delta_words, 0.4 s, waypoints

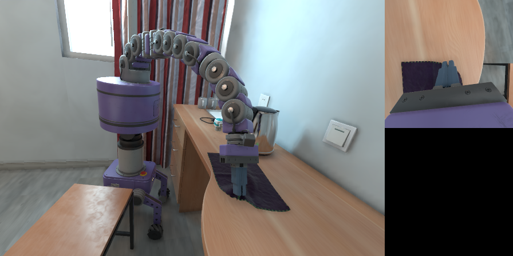R 163 308 385, 8 88 -47, -98 0 -18, 3. Base. Camera 1118, 4 35 94, 99 -11 0

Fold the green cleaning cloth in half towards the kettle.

R left 15 up 47 away 31 cw 1 open 2 B500500500
